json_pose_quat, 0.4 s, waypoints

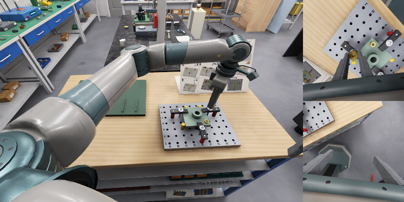R 453 -262 223, 0 0 -100, 0 -100 0, 128. L 647 30 113, 0 0 -100, -99 12 0, 26. Base. Head 31 45. Camera 126 40 573, 60 36 -71, 51 -86 0
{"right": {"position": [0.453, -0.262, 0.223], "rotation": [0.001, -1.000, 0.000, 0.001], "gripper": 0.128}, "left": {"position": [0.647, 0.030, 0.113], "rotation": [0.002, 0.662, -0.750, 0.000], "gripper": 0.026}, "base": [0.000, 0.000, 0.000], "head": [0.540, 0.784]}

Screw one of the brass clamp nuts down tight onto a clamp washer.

{"right": {"rotation": [0.000, -1.000, 0.000, 0.001]}, "left": {"position": [0.648, 0.031, 0.103], "gripper": 0.000}}
